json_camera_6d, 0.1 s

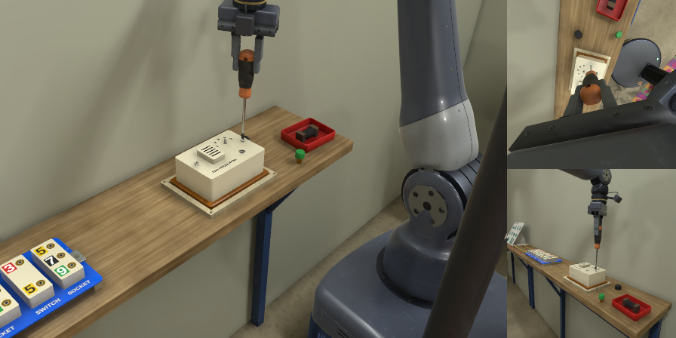R -14 -209 1107, -5 82 57, 98 16 -14, 31. Base. Camera 720, 4 -82 -57
{"arm": {"position": [-0.014, -0.209, 1.107], "rotation": [0.204, -0.548, 0.811, 0.977, 0.159, -0.138], "gripper": 0.031}, "base": [0.000, 0.000, 0.000]}

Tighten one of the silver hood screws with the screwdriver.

{"arm": {"position": [-0.014, -0.205, 1.111], "rotation": [0.008, -0.573, 0.820, 0.999, 0.042, 0.019], "gripper": 0.022}, "base": [0.000, 0.000, 0.000]}
